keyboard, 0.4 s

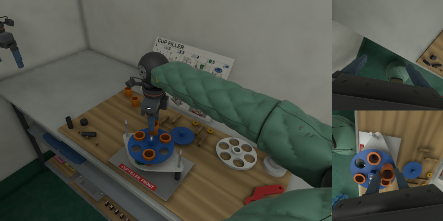R -23 484 538, 0 100 0, 24 0 97, 38. L -624 409 800, 0 100 0, 94 0 -33, 110. Base. Camera 647, 3 62 78, 100 -4 0

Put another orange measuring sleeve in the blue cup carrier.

R> d1 f11 x5
